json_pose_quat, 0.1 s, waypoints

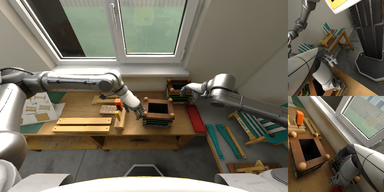R 541 -284 297, 0 0 -100, 88 48 0, 59, tips 13 13 134, 25 88 135, 6 89 136, -12 89 132. L 421 62 297, 0 0 -100, 52 85 0, 59, tips 12 -13 134, 25 -88 135, 6 -88 135, -12 -89 131. Base. Head 0 49. Camera 134 -1 787, 66 0 -75, 0 -100 0
{"right": {"position": [0.541, -0.284, 0.297], "rotation": [0.001, 0.510, 0.860, 0.002], "gripper": 0.059, "thumb": [0.013, 0.013, 0.134], "index": [0.025, 0.088, 0.135], "middle": [0.006, 0.089, 0.136], "ring": [-0.012, 0.089, 0.132]}, "left": {"position": [0.421, 0.062, 0.297], "rotation": [0.001, 0.270, 0.963, 0.002], "gripper": 0.059, "thumb": [0.012, -0.013, 0.134], "index": [0.025, -0.088, 0.135], "middle": [0.006, -0.088, 0.135], "ring": [-0.012, -0.089, 0.131]}, "base": [0.000, 0.000, 0.000], "head": [-0.001, 0.848]}

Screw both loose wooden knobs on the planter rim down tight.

{"done": true}
